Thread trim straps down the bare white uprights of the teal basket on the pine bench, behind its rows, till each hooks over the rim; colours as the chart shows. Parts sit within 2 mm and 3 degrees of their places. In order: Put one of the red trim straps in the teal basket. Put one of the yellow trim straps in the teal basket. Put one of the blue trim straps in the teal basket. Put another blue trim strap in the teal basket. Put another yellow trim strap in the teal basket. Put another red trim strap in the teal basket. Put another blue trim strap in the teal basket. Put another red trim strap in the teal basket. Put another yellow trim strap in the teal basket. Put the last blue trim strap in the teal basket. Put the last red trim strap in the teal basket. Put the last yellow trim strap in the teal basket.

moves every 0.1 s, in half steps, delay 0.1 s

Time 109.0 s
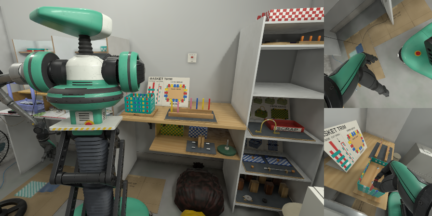C517 R425550606510593534598498478000t515537625i516554626m506545563r490542556l478542551e449509531 L319659484501587450502450413096t515512623i521394624m504394625r487393622l472396602e283532464

R509510496
R511510497
R510512499
R505518499
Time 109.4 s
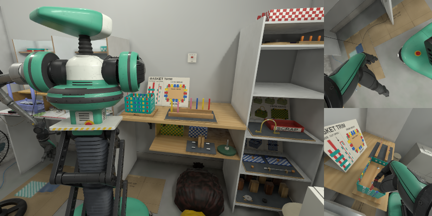C517 R427553605510593534598498478000t515537625i516554626m506545563r490542556l478542551e453510531 L319659484501587450502450413096t515512623i521394624m504394625r487393622l472396602e283532464

R500526500
R496536500
R493546500
R496558500
